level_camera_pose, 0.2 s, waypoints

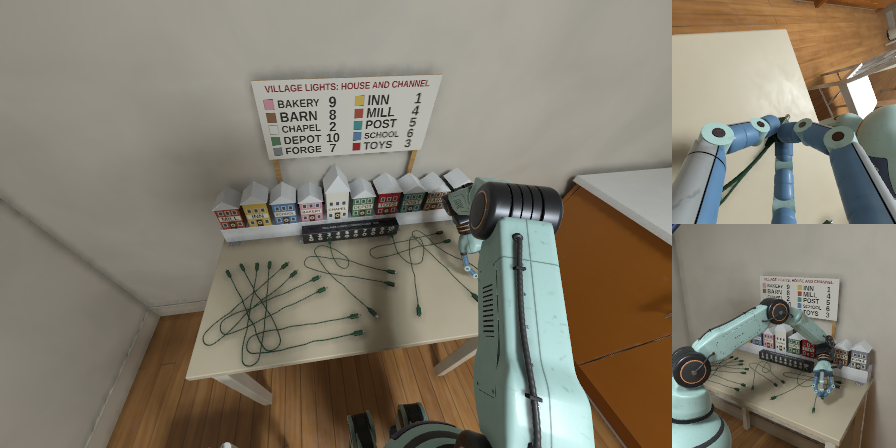R 480 623 385, 38 66 -65, -67 -29 -68, 3, tips 0 -13 145, 2 1 140, -12 7 146. Base. Camera 1503, 0 71 70, 100 0 0
R620656346538566435433471432003t500500500i500500500m500500500 B500500500

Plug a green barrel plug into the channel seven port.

R615654348537575445424491436000t500514492i492495495m515486489
